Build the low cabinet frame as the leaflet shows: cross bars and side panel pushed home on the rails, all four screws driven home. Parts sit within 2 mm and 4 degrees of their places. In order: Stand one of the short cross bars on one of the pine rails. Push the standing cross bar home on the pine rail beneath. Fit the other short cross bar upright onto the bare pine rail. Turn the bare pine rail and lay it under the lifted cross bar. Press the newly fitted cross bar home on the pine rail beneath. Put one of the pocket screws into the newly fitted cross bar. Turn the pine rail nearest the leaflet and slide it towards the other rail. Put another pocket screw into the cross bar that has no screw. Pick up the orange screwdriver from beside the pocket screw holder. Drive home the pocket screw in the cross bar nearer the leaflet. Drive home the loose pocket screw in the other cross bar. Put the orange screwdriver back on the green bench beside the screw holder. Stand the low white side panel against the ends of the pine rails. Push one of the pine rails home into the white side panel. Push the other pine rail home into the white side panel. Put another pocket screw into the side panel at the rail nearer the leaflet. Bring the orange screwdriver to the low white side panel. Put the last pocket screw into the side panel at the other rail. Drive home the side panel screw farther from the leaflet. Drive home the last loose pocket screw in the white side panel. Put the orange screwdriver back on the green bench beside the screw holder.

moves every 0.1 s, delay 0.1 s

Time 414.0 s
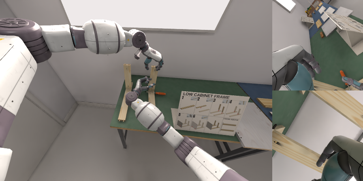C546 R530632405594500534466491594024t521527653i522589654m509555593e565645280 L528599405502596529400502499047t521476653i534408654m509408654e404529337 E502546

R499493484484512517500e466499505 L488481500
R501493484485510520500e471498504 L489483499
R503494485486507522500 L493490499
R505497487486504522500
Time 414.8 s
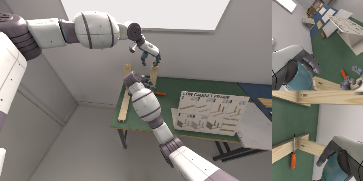C546 R532632392582557505481519596025t521526653i522589655m509555593e548645282 L523591404502596529400502499047t521476653i534408654m509408654e399526334 E502546

R519516504495500526500e506503495 L500500500
R522522509498502526500e523502496
R526528516503506524500e542501495
R528531520507509523500e552500493
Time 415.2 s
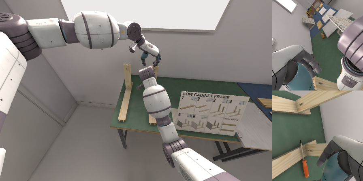C546 R538639394558582501473518595025t521526653i522589655m509555593e552646281 L523590404501596529400502499047t521476653i534408654m509408654e399526334 E502546

R528534522510512521500e554500490
R527534523512515518500e551499488
R523533523514517516500e542499486
R521530522514517514500e523503484
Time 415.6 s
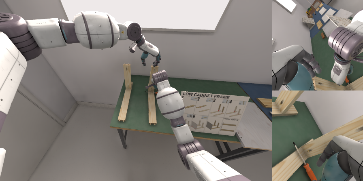C546 R547652402533594504485501599025t521526653i522589655m509555593e571645277 L523591404501596529400502499047t521476653i534408654m509408654e399526334 E502546

R517526518512514511500e505507484
R512520513510511507500e495508487
R506510508507506503500
hold
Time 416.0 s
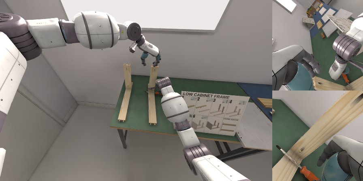C546 R553662410519597513506485599025t521526653i522589655m509555593e576647273 L523591404501596529400502499047t521476653i534408654m509408654e399526334 E502546

hold
hold
hold
hold
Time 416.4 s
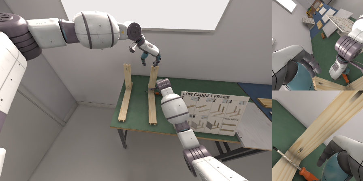C546 R554663411519597516508483598025t521526653i522589655m509555593e576647272 L523590404501596529400502499047t521476653i534408654m509408654e399526334 E502546

hold
R500500501
hold
R500500501
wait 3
R500500501 L499500500 B500501499
R499500502 L499500501500499500500 B500503497
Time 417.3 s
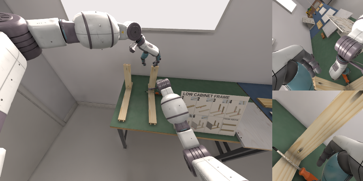C546 R554663411519597516508482598025t521526653i522589655m509555593e576647272 L523590404501596529400502499047t521476653i534408654m509408654e399526334 E502546

R497500502500499500500 L498500501 B500505494
R495500503 L496500501500498500500 B500507492
R495500503500498500500 L495500502500498500500 B500509490
R495500504500497500500 L495499502500498500500 B500511489
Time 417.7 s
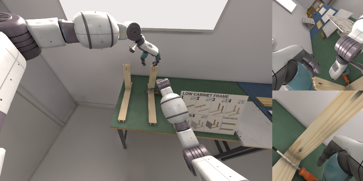C546 R553663412519597516507483598025t521526653i522589655m509555593e575647272 L522591405501596529400502497047t521476653i534408654m509408654e399526334 E502546

R494500505500497500500 L494500502500498500500 B500512487
R493501506500497500500 L493500502500497500500 B500513485
R492500506500497501500 L493500502500496500500 B499515484
R492500506500497500500 L493500503500496500500 B499516483
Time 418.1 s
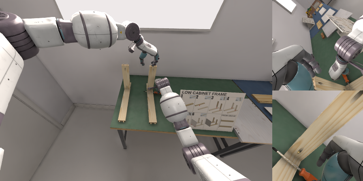C546 R551663414518597517504483598025t521526653i522589655m509555593e575646274 L520591405500596529400502494047t521476653i534408654m509408654e397525333 E502546

R491499506500496500500 L493500502500496500500 B500517482
R491500506500496500500 L492500502500496500500 B500517481
R492501506500496500500 L492500503500497500500 B500517480
R491501506500496500500 L492501503500497500500 B500517481
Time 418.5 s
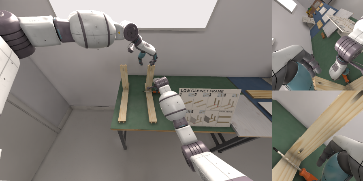C546 R547663417517597517499483598025t521526653i522589655m509555593e575645277 L517590406498596529401502488047t521476653i534408654m509408654e396524332 E502546

R491499506500496501500 L493500502500496500500 B500517481
R491499506500496501500 L493500501500496500500 B500517482
R491500505500497500500 L492500501500496500500 B500517482
R491501505500497500500 L493499502500497500500 B500516483
